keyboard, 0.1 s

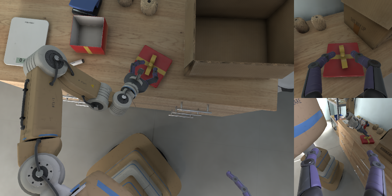R 202 727 -194, -76 46 46, 54 4 84, 126, tips 0 -74 146, 0 74 147. L 4 962 251, 42 58 70, 86 0 -51, 40, tips 0 29 146, 0 -28 147. Camera 1877, 0 99 13, 100 0 0

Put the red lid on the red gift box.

L> d1 f7 w2 x3 thumb 0 -2 -1 index 0 3 -1
